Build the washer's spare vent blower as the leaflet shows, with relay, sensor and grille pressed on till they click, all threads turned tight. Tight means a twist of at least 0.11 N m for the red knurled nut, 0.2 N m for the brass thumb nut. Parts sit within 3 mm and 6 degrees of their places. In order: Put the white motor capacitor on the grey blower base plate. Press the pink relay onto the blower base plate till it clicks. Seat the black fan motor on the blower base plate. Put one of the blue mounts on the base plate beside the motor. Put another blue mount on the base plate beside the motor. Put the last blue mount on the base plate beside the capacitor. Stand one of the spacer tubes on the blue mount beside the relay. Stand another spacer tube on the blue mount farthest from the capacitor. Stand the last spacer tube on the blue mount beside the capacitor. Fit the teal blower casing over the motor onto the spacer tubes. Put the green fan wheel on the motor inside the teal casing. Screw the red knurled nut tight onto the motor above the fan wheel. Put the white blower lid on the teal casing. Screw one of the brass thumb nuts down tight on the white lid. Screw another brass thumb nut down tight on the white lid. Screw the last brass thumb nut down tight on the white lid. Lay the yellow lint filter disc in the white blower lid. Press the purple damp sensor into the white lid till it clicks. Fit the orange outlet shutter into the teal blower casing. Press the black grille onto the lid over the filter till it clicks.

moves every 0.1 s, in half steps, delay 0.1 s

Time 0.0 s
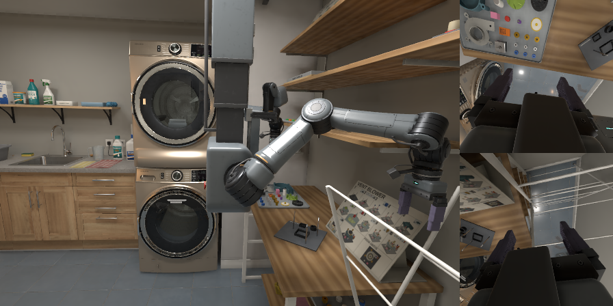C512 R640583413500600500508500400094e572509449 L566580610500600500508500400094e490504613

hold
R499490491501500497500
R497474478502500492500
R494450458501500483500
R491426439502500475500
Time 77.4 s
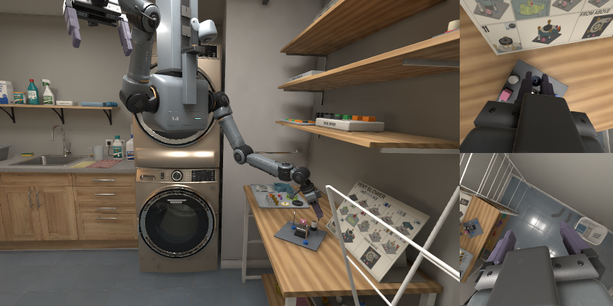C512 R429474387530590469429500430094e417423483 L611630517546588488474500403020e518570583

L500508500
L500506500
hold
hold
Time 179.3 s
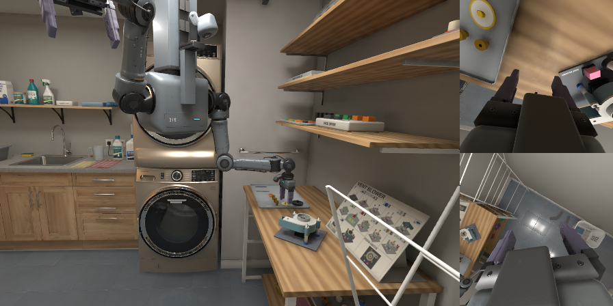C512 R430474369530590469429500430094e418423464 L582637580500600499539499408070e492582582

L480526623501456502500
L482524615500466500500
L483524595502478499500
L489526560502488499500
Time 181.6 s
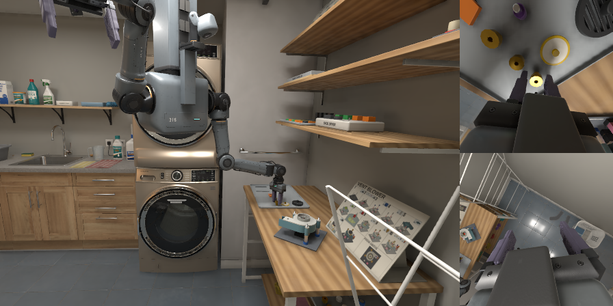C512 R430474369530590469429500430094e418423464 L577655612500600500566500425037e492581587

L500512500
hold
hold
hold
L500500500501500502463
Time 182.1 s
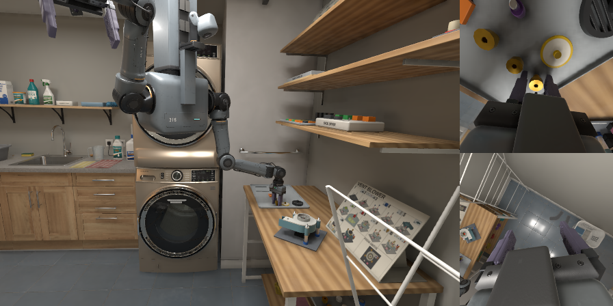C512 R430474369530590469429500430094e418423464 L577658612500600500566500425037e492581587

hold
L500500500500500500500
hold
L500500500
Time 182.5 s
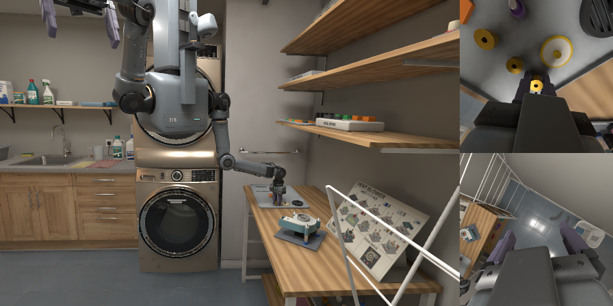C512 R430474369530590469429500430094e418423464 L577658612500600500566500425025e492581587

hold
L500490500
L501468497
L501454480500494500500
L505452449500484500500
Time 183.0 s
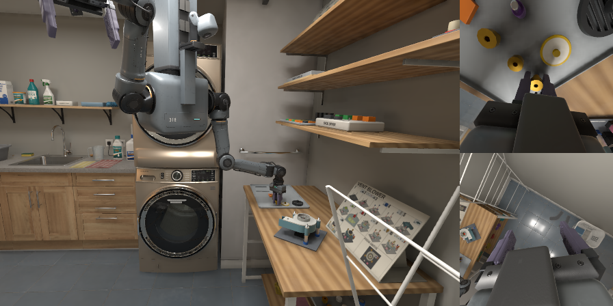C512 R430474369530590469429500430094e418423464 L577655612500600500566500425025e491582587

L507456416500466500500
L511460392500442500500
L512464380498428501500
L513466374498426501500
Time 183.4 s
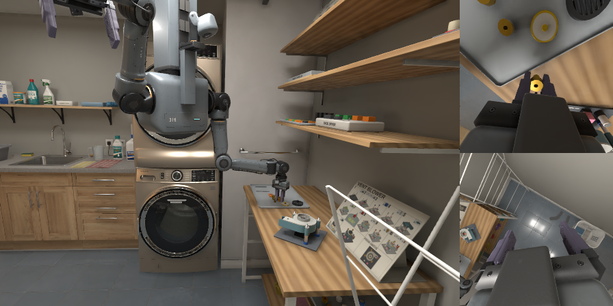C512 R430474369530590469429500430094e418423464 L578645596500600501584500445025e489582585

L514464376500424500500
L513464377500424500500
L513464377498424501500
L511464375498424501500
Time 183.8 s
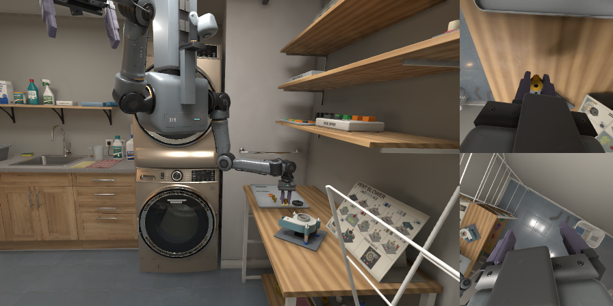C512 R430474369530590469429500430094e418423464 L581637568500600501600500499025e494581584

L513464377500430500500
L512468387500442500500e549484465
L510480410500458500500
L504500440498480501500
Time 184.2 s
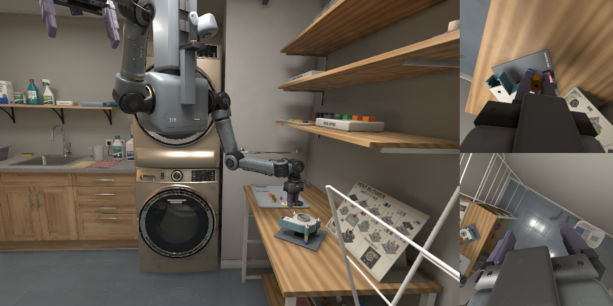C512 R430474369530590469429500430094e418423464 L583630542500600500587500549025e506578579

L502510470497494499500
hold
hold
L500500500
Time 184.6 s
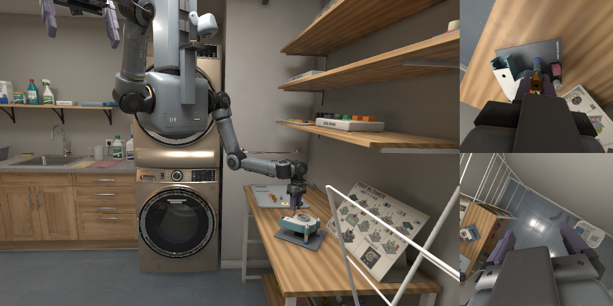C512 R430474369530590469429500430094e418423464 L584630533500600499582501557025e508577573

hold
hold
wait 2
L500502500503500501500
L501506502
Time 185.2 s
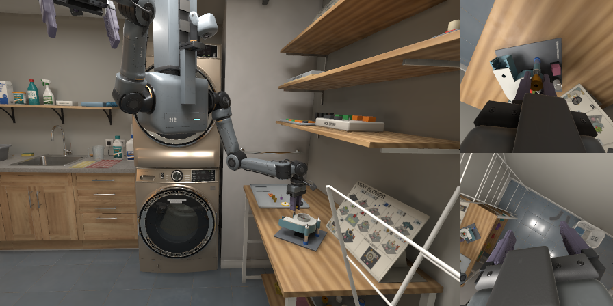C512 R430474369530590469429500430094e418423464 L584630533500600499582501557025e508577573

L501508502
L498508501
L500508500
L500510500
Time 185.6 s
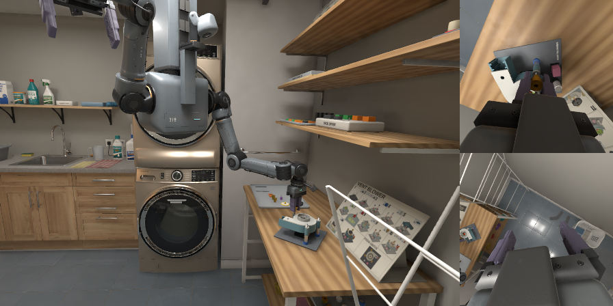C512 R430474369530590469429500430094e418423464 L584632534499600501582500557025e508577572

L500510500
L500510500
L500506500
L500500500
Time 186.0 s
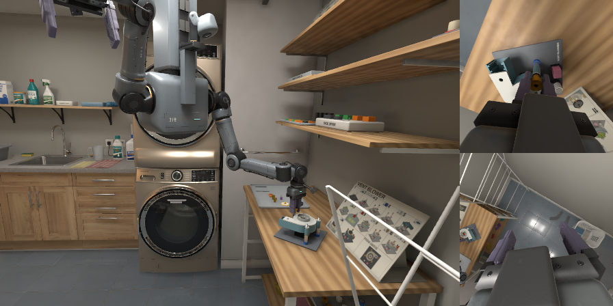C512 R430474369530590469429500430094e418423464 L584634534499600500582500557025e508577571

hold
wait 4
L500500500500548500500
L500500500500596500500
L500502500499614498500
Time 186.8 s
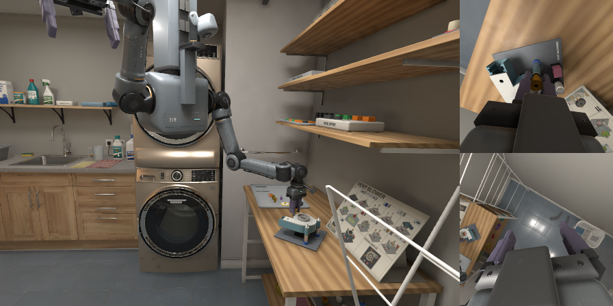C512 R430474369530590469429500430094e418423464 L584634534499600501589500545024e507577572

L500502500500614500500
L500502500500614500500
L500502500499610498500
L500502500500582500500
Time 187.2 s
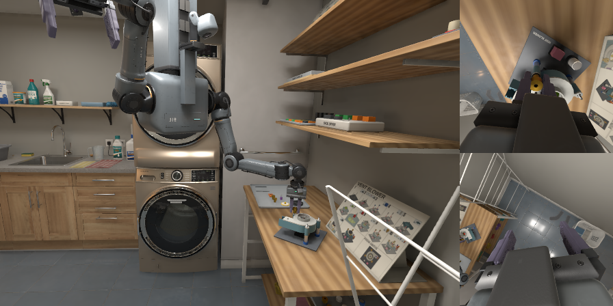C512 R430474369530590469429500430094e418423464 L584634534500600500592500461024e504578573

L500502500500554500500
L500502500499540498500
L500502500500536500500
L500502500500536500500
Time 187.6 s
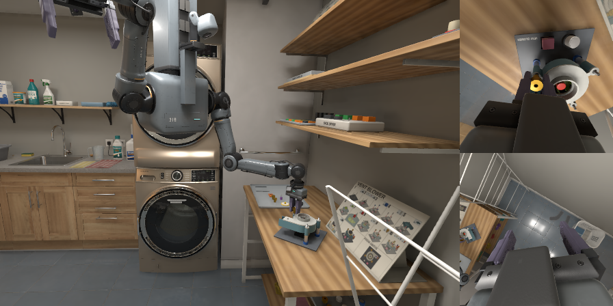C512 R430474369530590469429500430094e418423464 L584634534500600500562500422024e503579574

L500502500500542500500
L500502500500570500500
L500502500500598500500
L500502500500610500500
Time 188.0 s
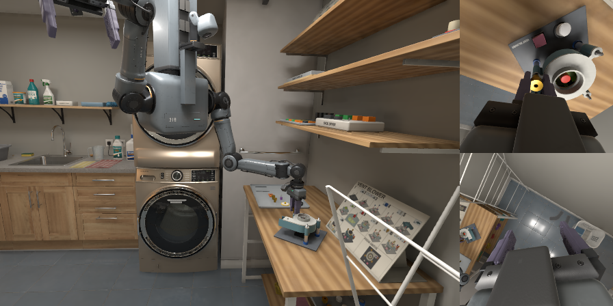C512 R430474369530590469429500430094e418423464 L584634534500600500528500404024e502579573

L500502500500614500500
L500502500500614500500
L500502500500614500500
L500502500500614500500
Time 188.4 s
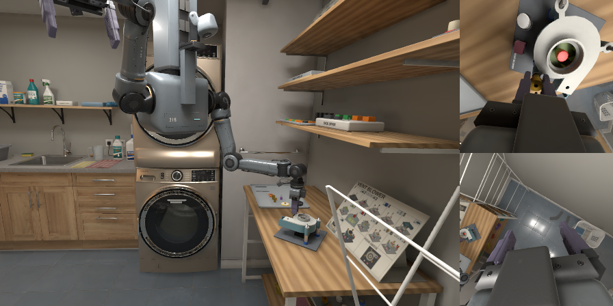C512 R430474369530590469429500430094e418423464 L584634534500600500437500422024e503578572

L500502500500614500500
L500502500500614500500
L500502500500614500500e528490491
L500502500500614500500
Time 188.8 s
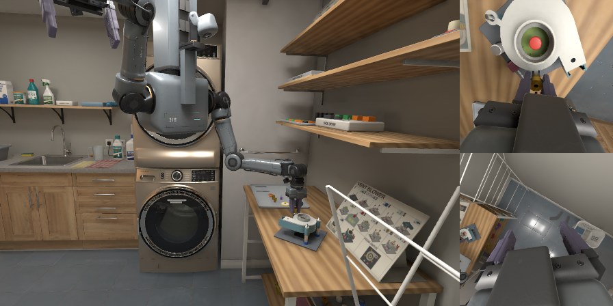C512 R430474369530590469429500430094e418423464 L584634534500600499400500498024e508577570

L500502500500614500500
L500502500500614500500e523490499
L500502500500614500500e511494502
L500502500500614500500e504498502
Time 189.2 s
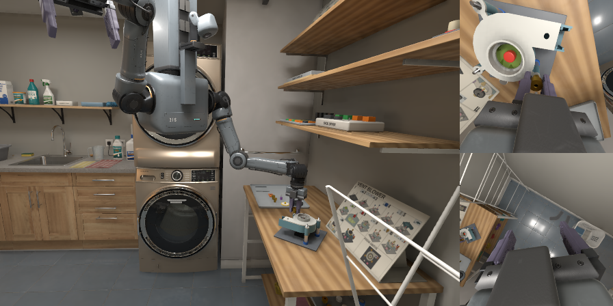C512 R430473369530590469429500430094e418423464 L584634534499600499426500567024e512575569

L500502500500614500500e501500502
L500502500500614500500e501500502
L500502500500616500500e502500503
L500502500500616500500e502500503
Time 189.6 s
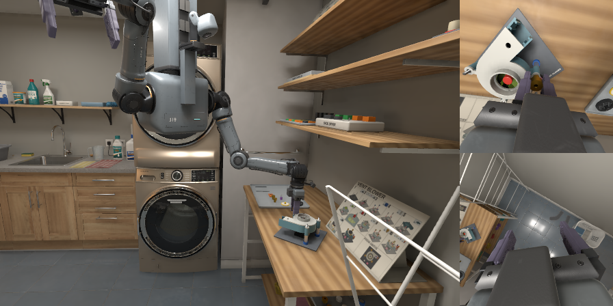C512 R430474369530590469429500430094e418423464 L584634534499600500503500600024e512575569

L500502500500614500500e505500504
L500502500500614500500e508498504
L500502500500606500500
L500502500500566500500
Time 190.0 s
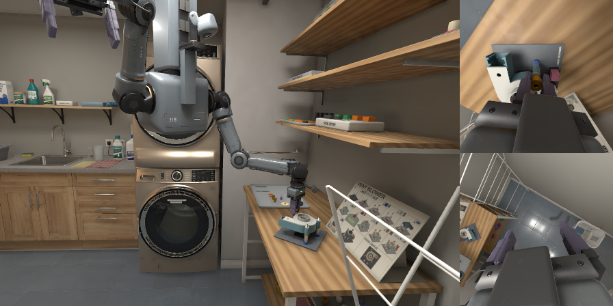C512 R430474369530590469429500430094e418423464 L584634534499600501579500562024e513574570

L500502500500524500500
hold
hold
L500500500500500500500
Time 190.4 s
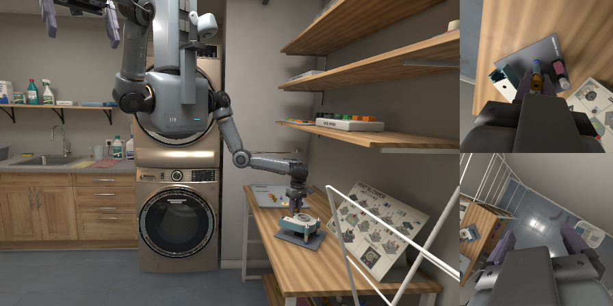C512 R430474369530590469429500430094e419423464 L584634534500600501594500535024e516573570

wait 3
L500502500500498500510
L500502500500496500500
L500502500500496500500
L500502500500488500500
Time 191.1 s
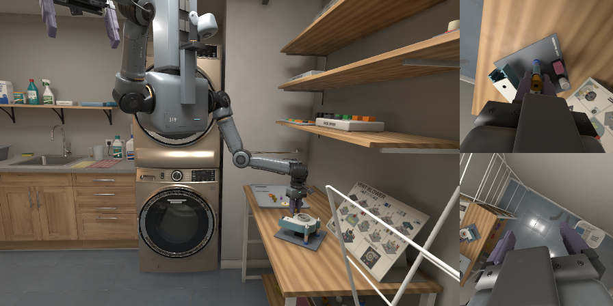C512 R430474369530590469429500430094e418423464 L584634534500600501593500536024e516573570

L500502500500448500500
L500500500500408500500
L499500498500390500500
L500500500502386499500
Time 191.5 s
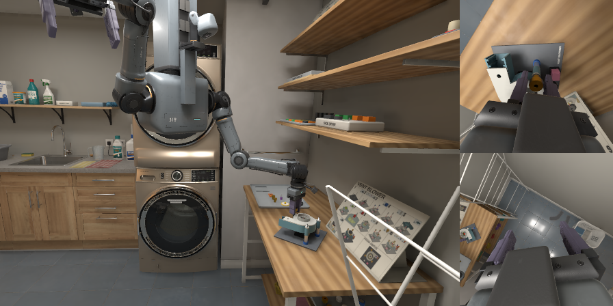C512 R430474369530590469429500430094e419423464 L584634534499600500566500575034e513575570

L500500500502386499500
L500500500499386498500
L499500498499386498500
L499500498500386500500
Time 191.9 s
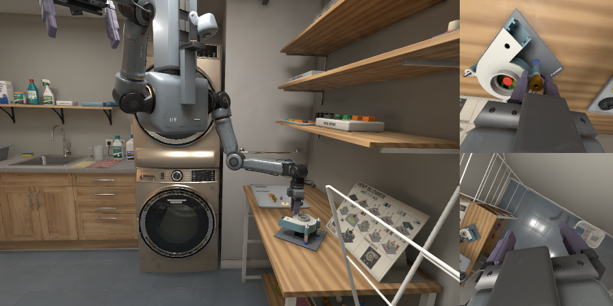C512 R430474369530590469429500430094e418423464 L584634534499600500485500599034e507577571

L500500500500388500500
L501500502502388499500
L500500500502386499500
L502498499500386500500
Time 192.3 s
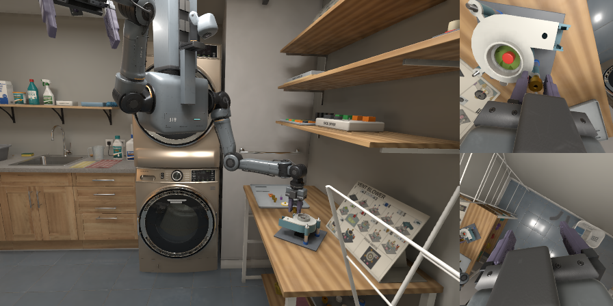C512 R430474369530590469429500430094e419423464 L584634534500600500415500553034e503578572

L500500500500388500500
L500500500500388500500
L500500500500386500500
L500500500500386500500
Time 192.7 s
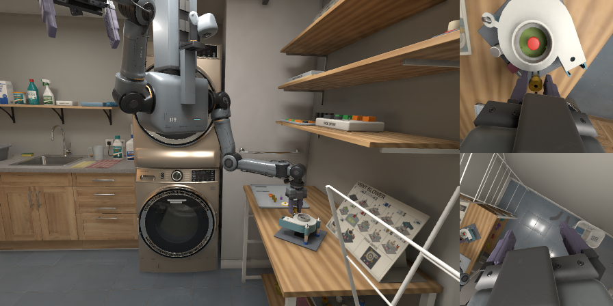C512 R430474369530590469429500430094e419423464 L584634533500600499405500470034e502579573

L500500500500386500500
L500500500500386500500
L502500499500386500500e517494493
L503500501500388500500
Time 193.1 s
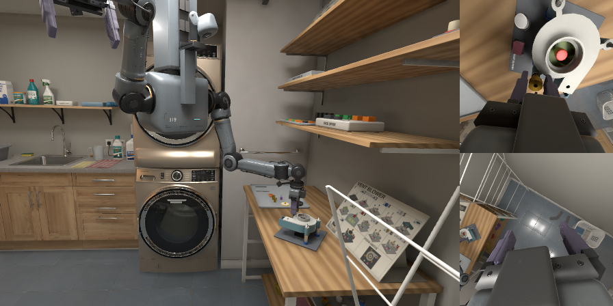C512 R430474369530590469429500430094e419423464 L584634533501600499472500404034e504578572

L501500502500388500500
L499500503500386500500
L500500500501386502500
L500500500501386502500
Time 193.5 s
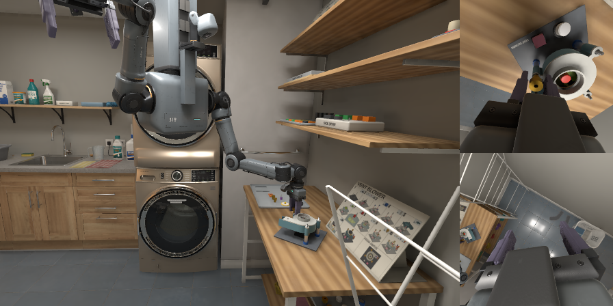C512 R430474369530590469429500430094e419423464 L584634534501600500546499411034e506577571

L500500500500386500500
L499500498500386500500e515492486
L499500498500386500500e508496495
L501500502500388500500e504498499
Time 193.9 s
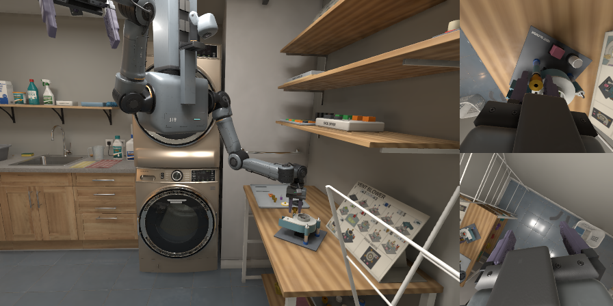C512 R430474369530590469429500430094e419423464 L584634533500600500597500477034e511575567

L501500502500388500500e503498501
L500500500500386500500e501500502
L499500498500386500500e499500503
L498500501500384500500e500500500
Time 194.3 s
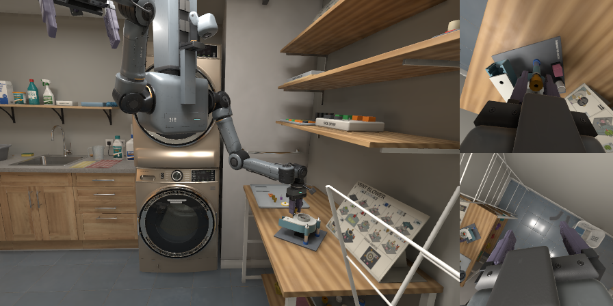C512 R430474369530590469429500430094e418423464 L584634533500600501581500559034e511575567

L500500500500384500500e500498500
L500500500500394500500e501498497
L500500500500434500500
hold
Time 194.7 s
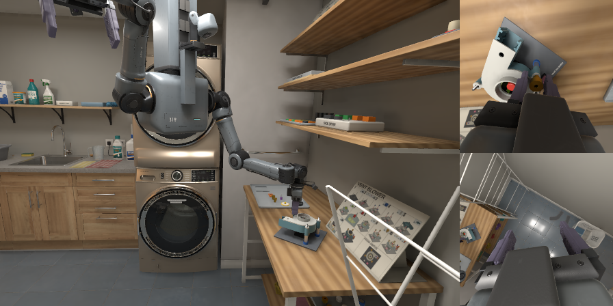C512 R430474369530590469429500430094e419423464 L584634534500600500514500599034e511574567

hold
L498500501500500500500
hold
L500500500500500500465
hold
L500500500500502500500
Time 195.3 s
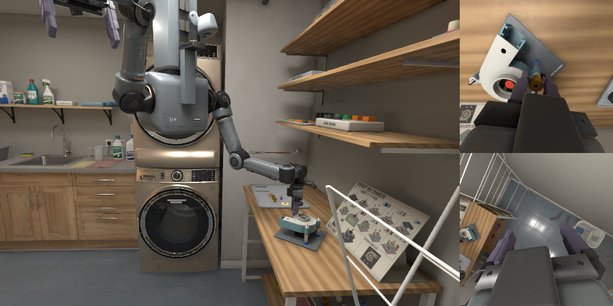C512 R430474369530590469429500430094e419423464 L584634534500600500510500600034e512574566

L500500500500504500500
L500500500500512500500
L500500500500550500500
L500500500500590500500
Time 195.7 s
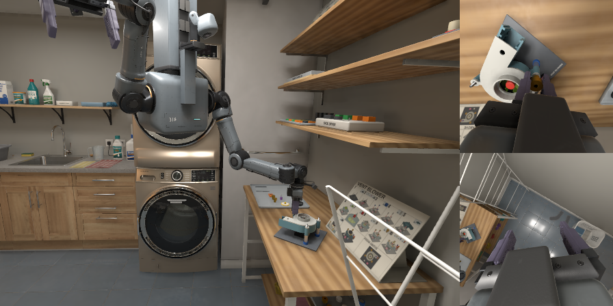C512 R430474369530590469429500430094e419423464 L584634534500600500519500598025e512574567

L500500500500608500500
L500500500500612500500
L500500500500614500500
L500502500500614500500
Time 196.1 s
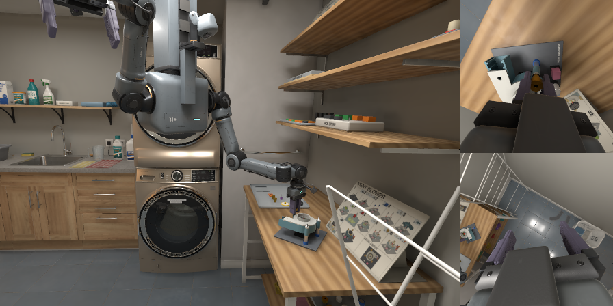C512 R430474369530590469429500430094e419423464 L584634534500600500584500554024e508576570

L499502498500612500500
L499502498500612500500
L499502498500612500500
L499502498500612500500
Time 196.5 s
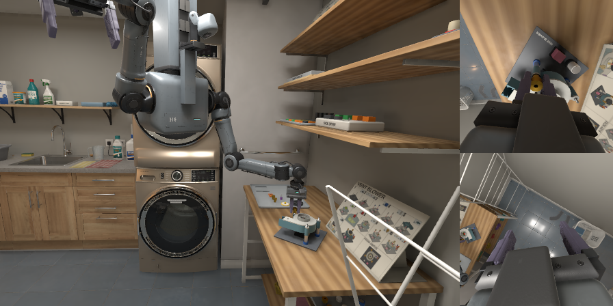C512 R430474369530590469429500430094e419423464 L584634534500600500596500471024e504578573

L499502498500612500500
L499502498500612500500
L499502498500612500500
L499502498500608500500
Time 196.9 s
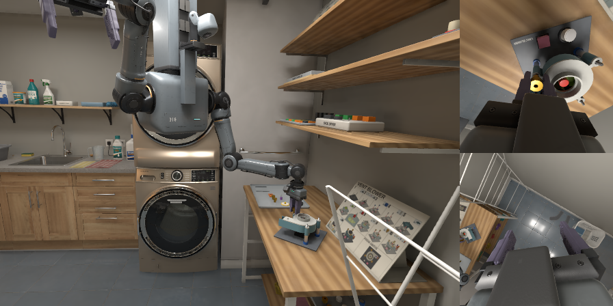C512 R430474369530590469429500430094e419423464 L584634534500600500541500409024e502579573

L499502498500582500500
L499502498500554500500
L499502498500540500500
L499502498500536500500
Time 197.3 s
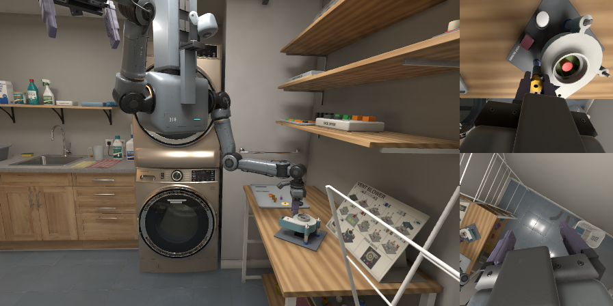C512 R430474369530590469429500430094e419423464 L584634534500600500486500401024e502579573

L499502498500536500500
L499502498500542500500
L499502498500568500500
L499502498500590500500
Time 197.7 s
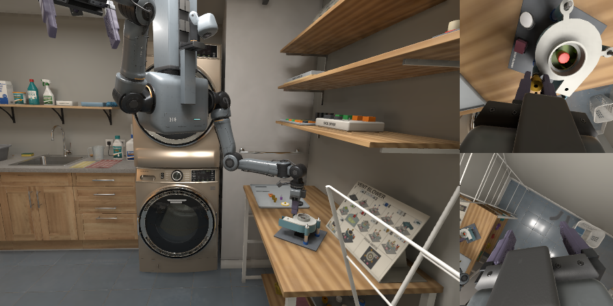C512 R430474369530590469429500430094e419423464 L584634534500600500455500411024e503578573

L499502498500578500500
L500502500500552500500
L500502500500540500500
L500502500500536500500
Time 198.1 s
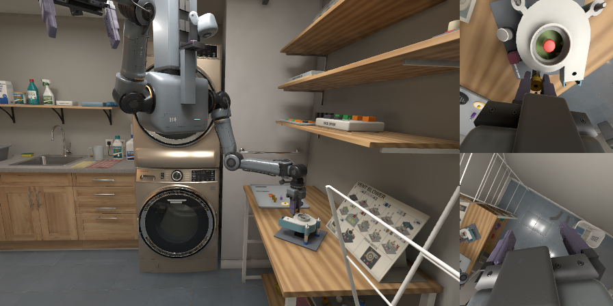C512 R430474369530590469429500430094e419423464 L584634534500600500416500445024e504578572

L499502498500536500500e512496497
L499502498500542500500
L500502500500568500500
L500502500500596500500
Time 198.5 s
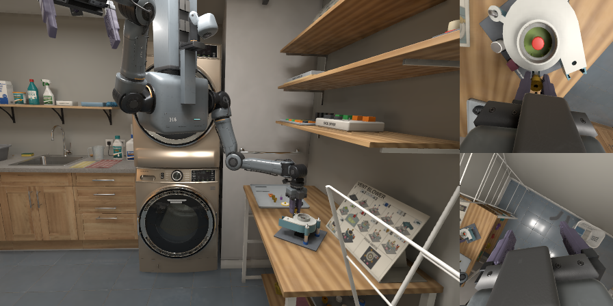C512 R430474369530590469429500430094e419423464 L584634534500600500403500476024e506577571

L500502500500610500500
L500502500500612500500
L500502500500612500500
L500502500500612500500e513496498
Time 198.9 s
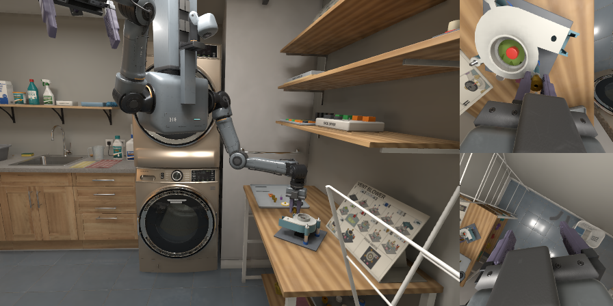C512 R430474369530590469429500430094e419423464 L584634534500600500417500555024e511575570

L500502500500612500500e500500500
L500502500500612500500e501500502
L500502500500612500500e501498502
L500502500500612500500e499500503
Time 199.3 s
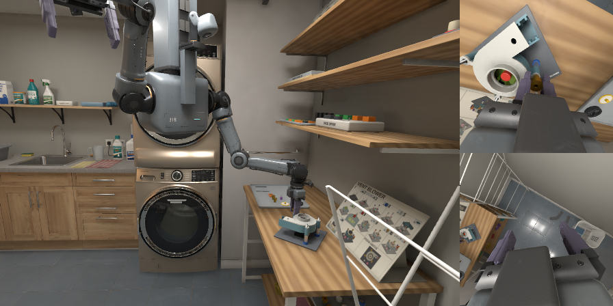C512 R430474369530590469429500430094e418423464 L584634534499600500487500599024e513575570

L500502500500612500500e502500503
L500502500500612500500e502500503
L500502500500612500500e507498503
L500502500500604500500e512496504
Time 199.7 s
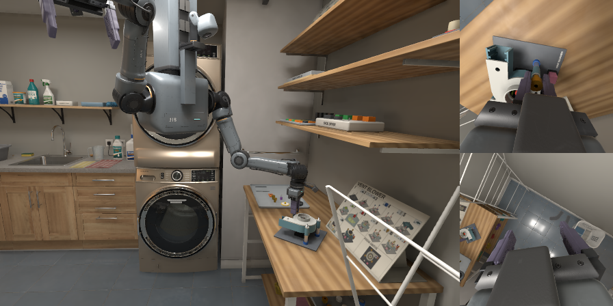C512 R430474369530590469429500430094e418423464 L584634534500600500566500575024e513575570

L500502500500566500500
hold
hold
L499502498500498500510
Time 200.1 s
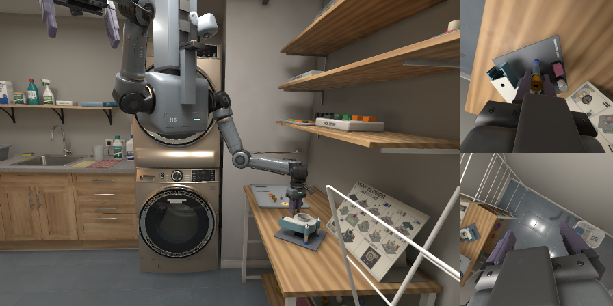C512 R430474369530590469429500430094e418423464 L584634534500600500590500543024e515574570

hold
L499502498500496500500
L499502498500488500500
L500502500500448500500
L503498501500406500500
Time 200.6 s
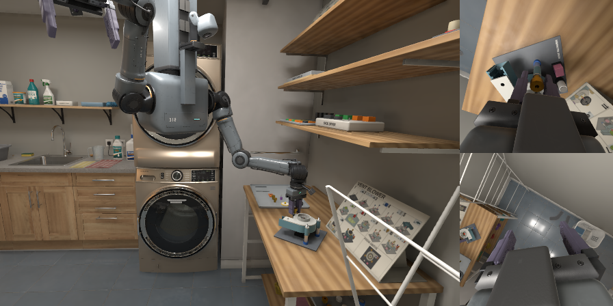C512 R430474369530590469429500430094e418423464 L584635533500600500586500551034e515574570

L500500500500388500500
L500500500500386500500
L500500500500386500500
L500500500502386499500
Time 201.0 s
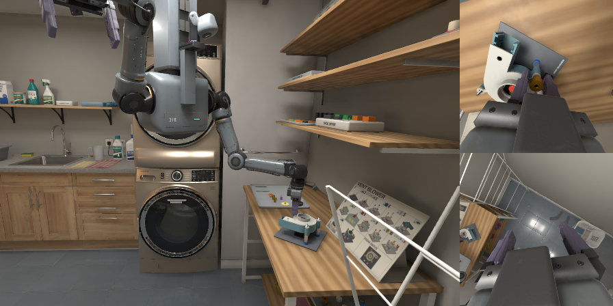C512 R430474369530590469429500430094e418423464 L584635533499600500520500598034e509576570

L500500500502388499500
L500500500500388500500
L500500500500386500500
L500500500500386500500
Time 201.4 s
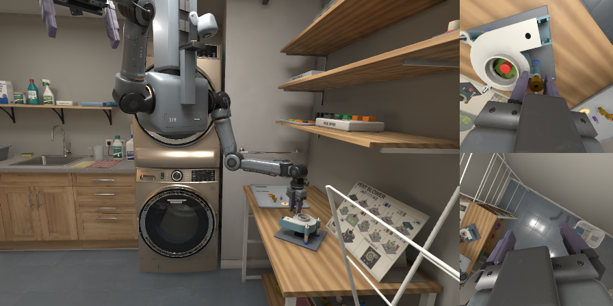C512 R430474369530590469429500430094e418423464 L584635533499600499438500579034e505578571

L500500500500388500500
L500500500502388499500
L500500500502386499500
L501500502500386500500
